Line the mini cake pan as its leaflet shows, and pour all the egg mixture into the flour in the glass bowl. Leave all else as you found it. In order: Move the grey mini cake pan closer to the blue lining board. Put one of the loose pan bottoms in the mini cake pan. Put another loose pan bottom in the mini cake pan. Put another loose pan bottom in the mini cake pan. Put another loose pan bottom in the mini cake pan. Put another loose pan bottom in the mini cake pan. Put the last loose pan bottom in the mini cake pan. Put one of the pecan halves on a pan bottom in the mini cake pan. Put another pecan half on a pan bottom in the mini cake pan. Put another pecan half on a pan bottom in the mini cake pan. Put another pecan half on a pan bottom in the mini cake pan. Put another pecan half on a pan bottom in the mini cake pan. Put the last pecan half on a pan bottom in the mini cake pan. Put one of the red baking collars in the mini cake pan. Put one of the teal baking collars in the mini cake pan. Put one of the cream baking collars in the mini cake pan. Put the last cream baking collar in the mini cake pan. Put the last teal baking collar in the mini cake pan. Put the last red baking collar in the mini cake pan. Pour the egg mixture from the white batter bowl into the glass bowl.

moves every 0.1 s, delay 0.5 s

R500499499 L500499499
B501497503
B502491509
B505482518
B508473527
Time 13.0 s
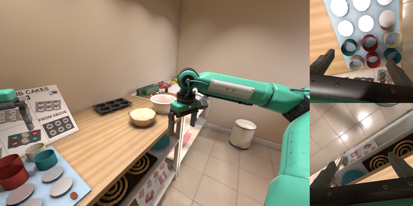C523 R529577358500600499415500448110e617538331 L387557325500600500415500448110e366517234 E468522

B510464536
B512457544
L501499499 B515451551
B517446556
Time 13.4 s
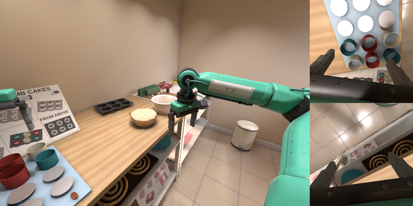C523 R529577358500600499415500448110e617538332 L387557325500600500415500448110e366517235 E468522

B518441560
B520437564
B521435567
B521435567
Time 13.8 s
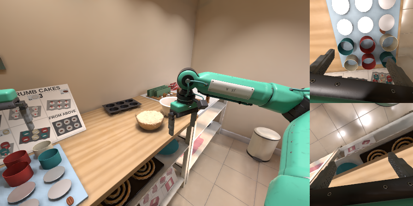C523 R529577358500600499415500448110e617538332 L387557325500600500415500448110e366517235 E468522

B520436566
B520438564
B519441561
B517445557
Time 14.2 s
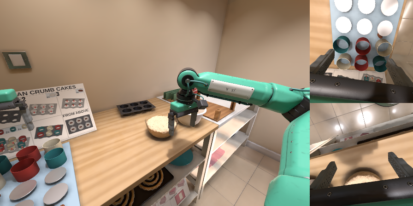C523 R529577358500600499415499448110e616538332 L387557325500600500415500448110e366517235 E468522

B515450552
B513456544
B510464537
B508472529
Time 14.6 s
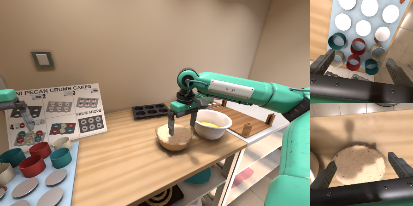C523 R529577358500600499415499448110e616538331 L387557325500600500415500448110e365517234 E468522

L499499497 B505481520
B503490510
hold
hold
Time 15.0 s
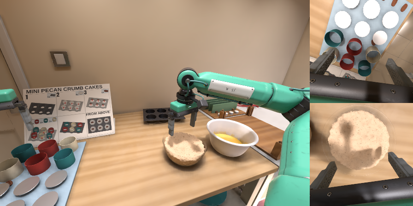C523 R529577358500600499415499448110e616538331 L387557325500600500415500448110e365517234 E468522

hold
hold
hold
hold
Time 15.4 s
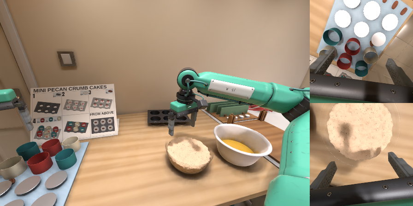C523 R529577358500600499415499448110e616538331 L387557325500600500415500448110e365517234 E468522

hold
E502501
E519510
E548524
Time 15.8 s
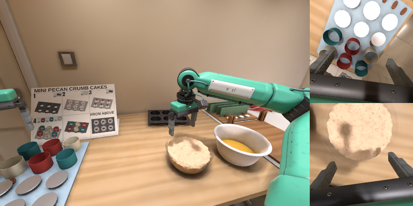C523 R529577358500600499415499448110e617538331 L387557325500600500415500448110e366517234 E468522

E578540
E597549
E595549
E574537
hold
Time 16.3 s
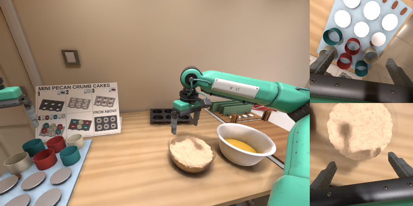C525 R539576356500600499411499454110e624537323 L395557333500600500411500454110e367516244 E472525

hold
hold
hold
hold
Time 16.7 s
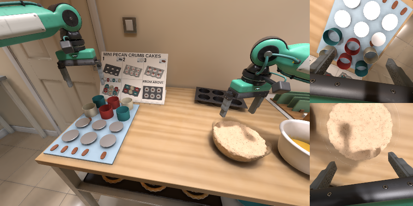C537 R586571332499600499400499492110e652533268 L444552366500600500400500492110e384511295 E495536

hold
hold
R506501514500512500460
R513503530500524500460
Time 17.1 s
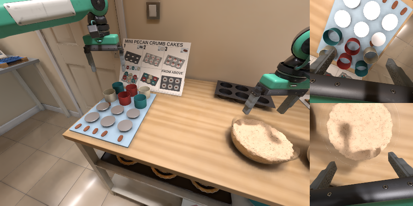C538 R592571326499600499400499499110e654532259 L453551370500600500400500499110e389510303 E499538

R517505539500531500460
R519505543500534500460e489487519
R519505544500535500472e487486521
R519505543501535499500e487493525
R519505544501535499500e488500527
R519505544501535500500e485498529
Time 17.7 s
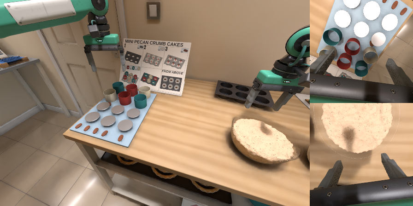C538 R598572337499600499404500529064e652530263 L453551370500600500400500499110e389510303 E499538

R519506544501535500500e482494529
R519505544500535500500
R519505544500535500500e479502534
R519506544501535499500e479509536
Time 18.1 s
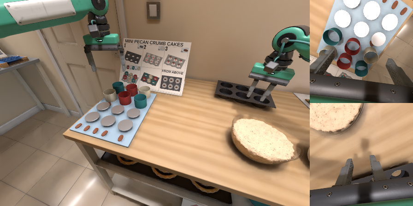C538 R607575357500600499432500574036e647527273 L453551370500600500400500499110e389510303 E499538

R519507544501535499500e474506537
R519506543500535500500e469507539
R518505541500533499500e465510540
R515505535500528499500e464511537
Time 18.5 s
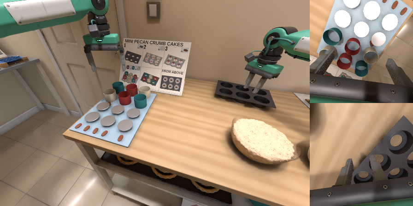C538 R616578376499600499479501598036e639526286 L453551370500600500400500499110e389510303 E499538

R508502520501517499500
R502500506
hold
R499498498
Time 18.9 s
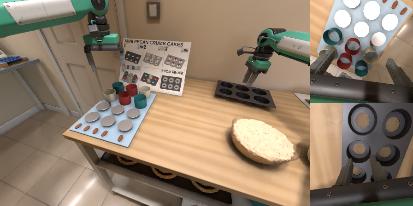C538 R625581395499600499530501595036e626529302 L453551370500600500400500499110e389510302 E499538

R499501498
R502513496500501500500
R504526492500503500500
R505534491
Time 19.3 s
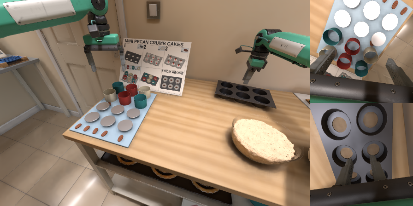C538 R627582401500600500544500590036e621531307 L453551369500600500400500499110e388510302 E499538

R503534493500502500500
R501527496
R499519498
R499509499
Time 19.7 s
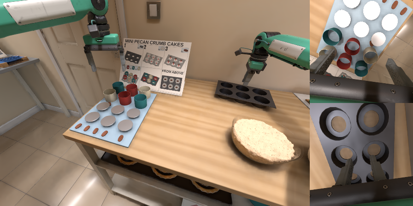C538 R628588399500600500546500589036e624533306 L453551370500600500400500499110e389510302 E499538

hold
hold
R499498499501500500464
hold
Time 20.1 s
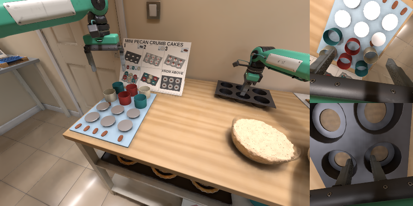C538 R629601397500600499548500588036e627538304 L453551370500600500400500499110e388510302 E499538

hold
hold
hold
hold
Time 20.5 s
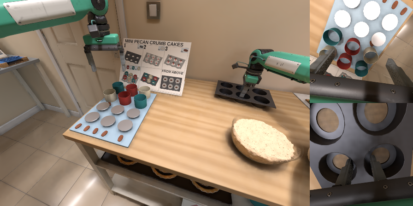C538 R629601398500600500548500588036e628538304 L453551370500600500400500499110e389510302 E499538

hold
R499498498
R498497498
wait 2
R499480498
R498463498
R494451496500499500500
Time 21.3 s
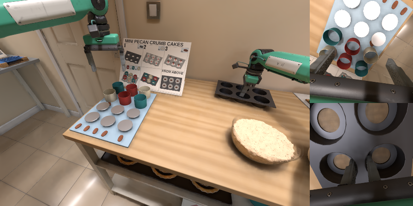C538 R629601397500600500548500588022e628538304 L453551370500600500400500499110e388510302 E499538

R490449492e492479499
R481454487500499500500e496477493
R472463482
R465475477500498499500
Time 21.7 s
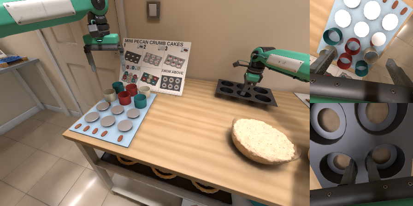C538 R629594397500600500548500588021e627535303 L453551369500600500400500499110e388510302 E499538

R460485474
R457492473500498500500
R457495473500497501500
R457497473500497501500e502492493
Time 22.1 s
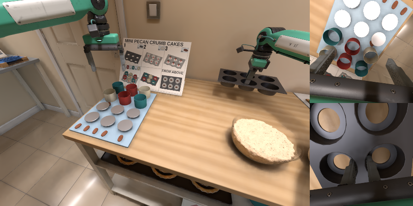C538 R621576392500600500547500589021e627526299 L453551369500600500400500499110e388510302 E499538

R457497473500498500500e499491495
R457497473500498500500e497493499
R457497473500498500500e496493500
R457497473500497500500e494492502
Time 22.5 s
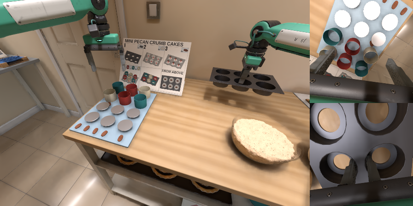C538 R603573382500600500543500590021e631522293 L453551370500600500400500499110e389510302 E499538

R457497473e492492504
R457498473499498500500e490492505
R457498474500497500500e489491506
R457497474e487490507
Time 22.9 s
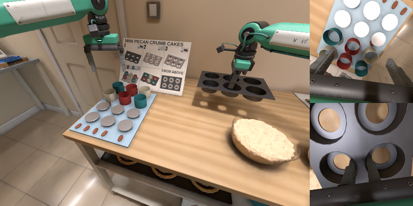C538 R585573371500600500541499591021e632518290 L453551370500600500400500499110e389510302 E499538

R457497473500498501500e485490508
R457498473500497501500e483490509
R457498473500497500500e481489511
R457498473499498500500e478488512
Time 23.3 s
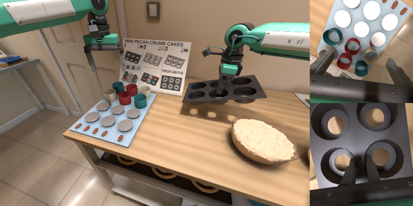C538 R566573360501600500537500593021e628514291 L453551370500600500400500499110e389510302 E499538

R457500474500498501500e477489512
R460507475500498500500e477493513
R465515478500498500500e477496515
R475525484e482503515
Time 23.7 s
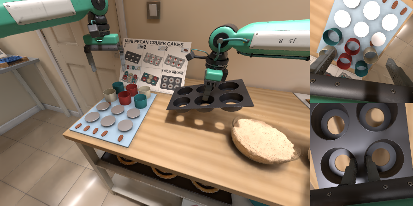C538 R548573349500600500534499594021e622509294 L453551370500600500400500499110e389510302 E499538

R485532490500499501500e488509515
R494536495e493513515
R498536498e495514514
R500529499e496512511
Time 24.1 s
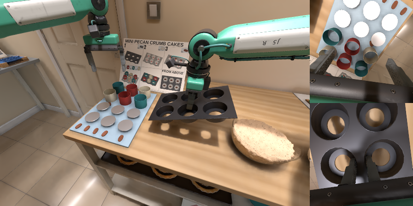C538 R530577339501600500532499595021e612505299 L453551370500600500400500499110e389510303 E499538

R500521499e496510509
R501513499e494506507
R500508499500499499515e496504505
R500502499e498502502
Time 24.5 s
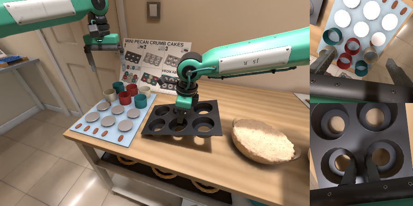C538 R526593336500600500531500595021e609509305 L453551370500600500400500499110e389510303 E499538

hold
hold
R500499499
hold
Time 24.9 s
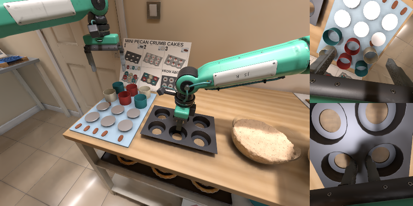C538 R526600336500600500531500595020e608512307 L453551370500600500400500499110e389510303 E499538

hold
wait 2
R501500499
hold
hold
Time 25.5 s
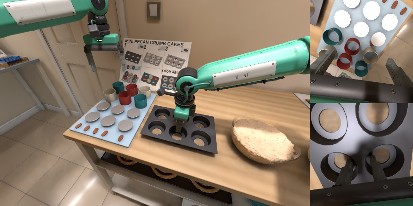C538 R526601336500600500530500595036e608512307 L453551370500600500400500499110e389510303 E499538

hold
R501481499 L516496489500507500500
R503463500500499500500 L532495478500514500464
R512457500500495500500 L541498472500517500500e514495506
R523461501500489500500 L541507472500518500500e515497507
R536471504500483500500 L533525479500514500500e510506510
R545482506500478500500 L520542487500509500500e503515512
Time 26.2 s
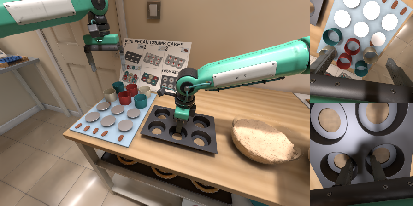C538 R527598336500600500530500595036e609511306 L456551368500600500400500503110e390510303 E499538

R549488506500476500500 L509551494e498520512
R549489506500476499500 L502552497e496522511
R549489505500476499500 L499549498e496522510
R549488505500475499500 L499543499e498519509
